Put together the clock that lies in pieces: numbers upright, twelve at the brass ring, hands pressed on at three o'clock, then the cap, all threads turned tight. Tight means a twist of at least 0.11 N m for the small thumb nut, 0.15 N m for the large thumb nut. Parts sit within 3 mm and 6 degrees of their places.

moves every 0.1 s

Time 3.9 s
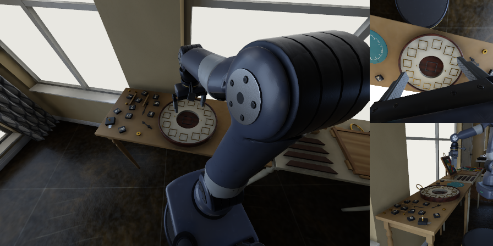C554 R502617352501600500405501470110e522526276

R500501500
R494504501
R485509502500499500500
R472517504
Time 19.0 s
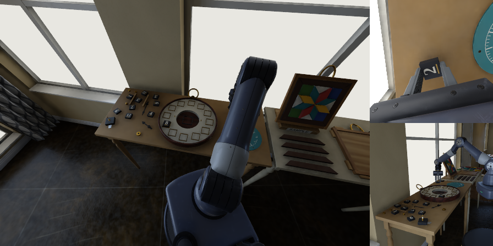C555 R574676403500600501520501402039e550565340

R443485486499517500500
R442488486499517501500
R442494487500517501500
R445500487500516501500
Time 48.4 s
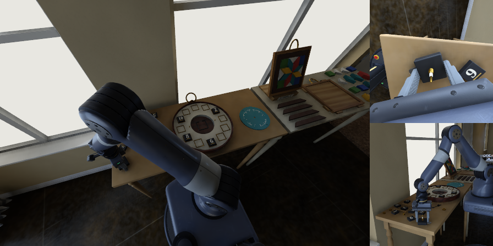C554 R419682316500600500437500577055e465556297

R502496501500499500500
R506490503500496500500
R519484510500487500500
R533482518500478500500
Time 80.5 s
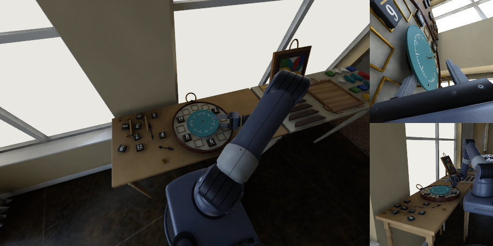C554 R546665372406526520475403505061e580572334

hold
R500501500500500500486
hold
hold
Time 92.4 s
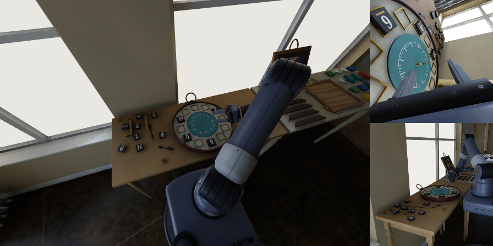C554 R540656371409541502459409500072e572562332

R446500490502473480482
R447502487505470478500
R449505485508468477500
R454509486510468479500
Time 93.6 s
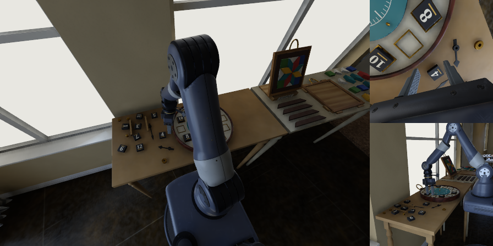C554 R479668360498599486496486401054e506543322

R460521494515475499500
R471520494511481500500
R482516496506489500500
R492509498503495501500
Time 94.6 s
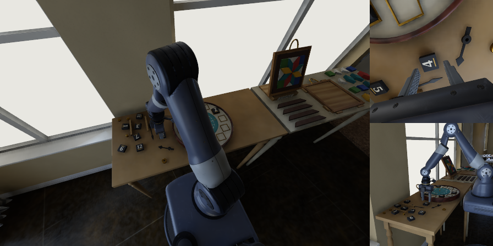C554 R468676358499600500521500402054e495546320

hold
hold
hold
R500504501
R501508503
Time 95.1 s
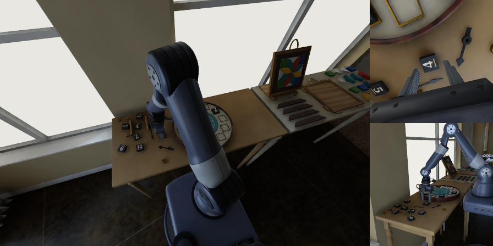C554 R468676358499600500521500402054e495547321

R501511503500499500500
R501513502
R500513501
R500511500
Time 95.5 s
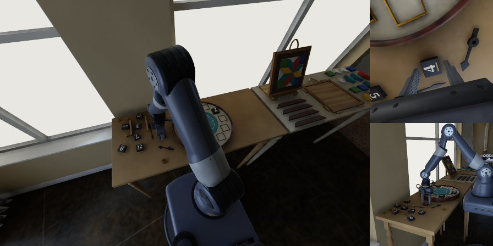C554 R468681359499600500522500402054e493550324

hold
R500502500
hold
R501501500500500500460
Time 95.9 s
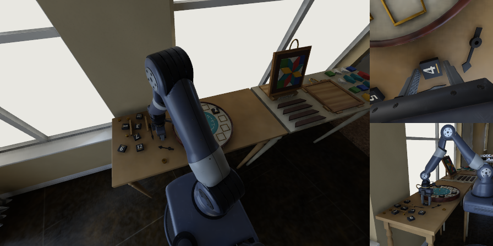C554 R468683359499600500522500402054e493551324

R501501500500500500460
R500501500500500500460
R500501500500500500460
R500500500500500500490
R501500500500500500490
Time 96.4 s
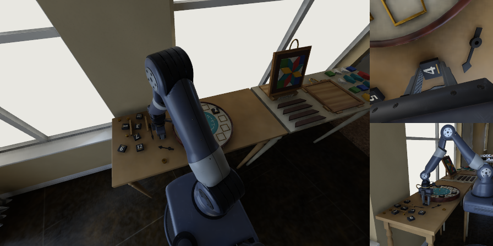C554 R468683359500600500522500402039e493551324

R501501500500500500490
hold
R500501499
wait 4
R502494500
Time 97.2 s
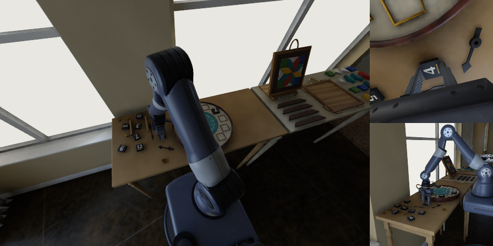C554 R468683359500600500522500402039e493551324

R505486501
R515475502
R528469502500499500500
R542474503
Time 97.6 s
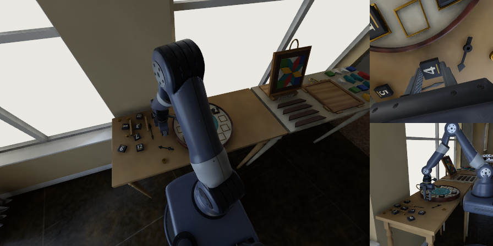C554 R475673359499600500523501403039e500544319

R554483505500499499500
R562491506500498499500
R563496506
R565498506500499500500
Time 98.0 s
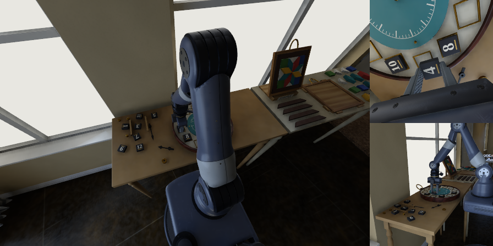C554 R500667362499600500525500403039e515538317

R565498507500498499500
R564499506500498499500
R565500506
R565503507501499499500
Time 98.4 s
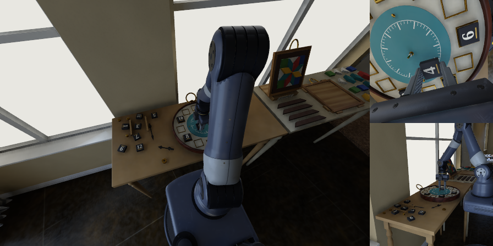C554 R528666364499600500527500404039e529537318

R565506507500498499500
R563508507500498499500
R559509506
R547508504500499499500
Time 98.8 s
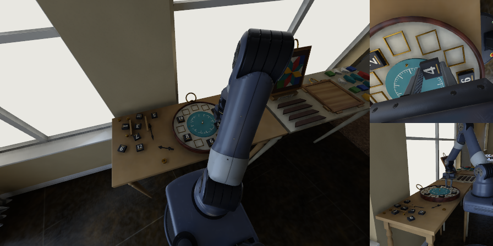C554 R555669367499600500529500404039e543540321

R532506503
R516504502
R505502501
hold
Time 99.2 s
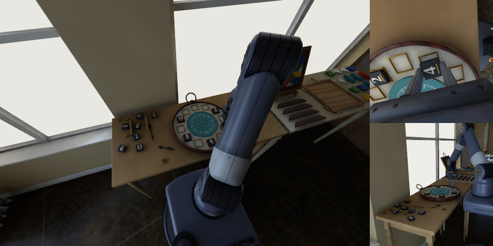C554 R564670367500600500530500405039e547542322

hold
hold
R500501500
hold
R499501500
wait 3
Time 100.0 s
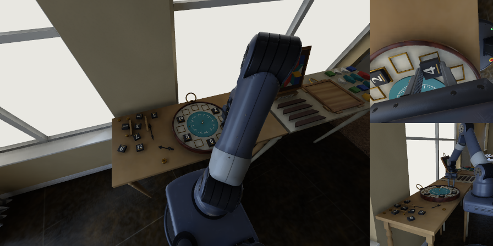C554 R564670367500600500530500405039e547542323

R501504500
R502507501
R502509501500499500500
R501510500
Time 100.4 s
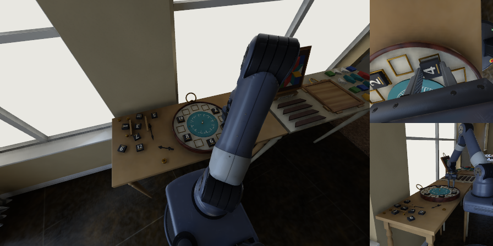C554 R564672368500600500530500405039e548543324

R500510500
R500508500
R500505500
hold
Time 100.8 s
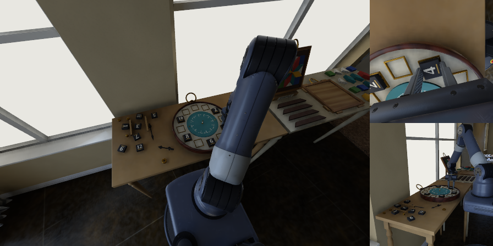C554 R564675368500600500531500405039e549545326

hold
R500501500500500500510
hold
hold
hold
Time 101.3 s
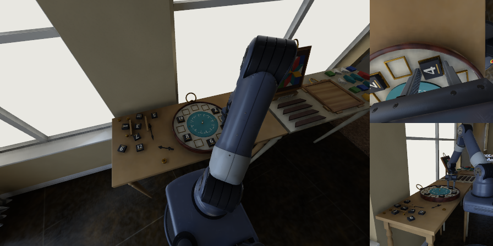C554 R564675368500600500531500405049e549545326

hold
hold
R500496499
R498490498
R489487494
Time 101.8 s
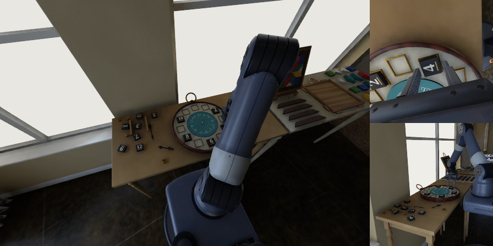C554 R563672367500600500531500405049e548544325

R478488488
R465492480
R454497474500499500500
R447500470
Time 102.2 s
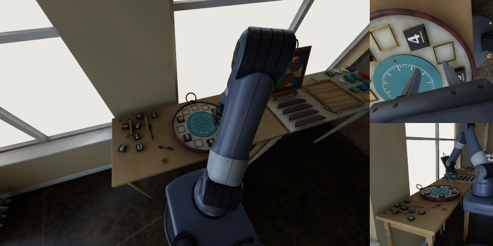C554 R547669358500600500532500405049e539538318

R447501470500499500493
R447501470
R447501470500499501500
R446501469
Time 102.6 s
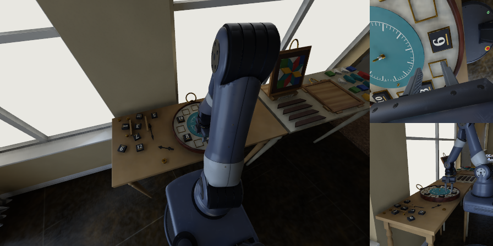C554 R523669345501600500533500406042e527534312

R446501470500499501500
R446502470
R446503470499499501500
R447505470
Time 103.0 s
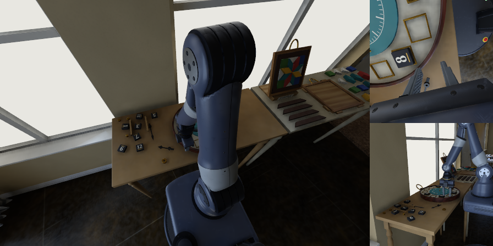C554 R500670332501600500534500406042e515532305

R447508470
R448511471500499501500
R451513473
R461512478499499501500
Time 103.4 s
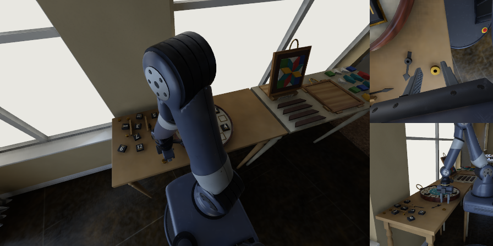C554 R479674320501600501535501406042e500535302

R474508486
R486504493
hold
hold
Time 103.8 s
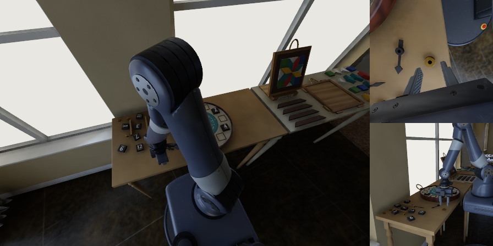C554 R474675318500600500536500407042e494537301

hold
R501507501
R502512502
R501515502500501500500
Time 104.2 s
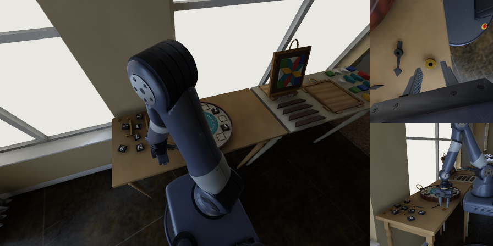C554 R474678318500600500535500406042e493538303

R501515502
R501514501
R500511500
R500506500
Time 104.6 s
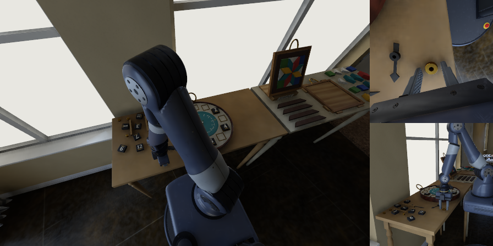C554 R474684318500600500535500406042e488542307

hold
hold
R500501500500500500460
R500501500500500500460
R500501500500500500460
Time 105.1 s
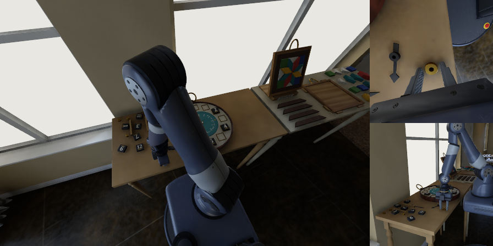C554 R474684318500600500535500406033e488543307

R500501500500500500467
hold
hold
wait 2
R502496501500499500500
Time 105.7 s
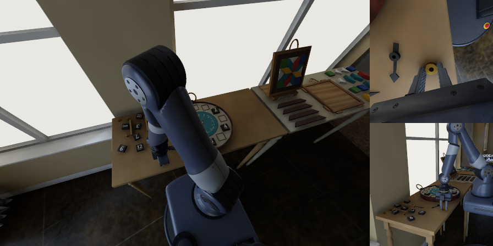C554 R474684319500600500535500406027e488543307

R505490504500498500500
R514483513500494500500
R523479523500488500500
R532478532500484500500
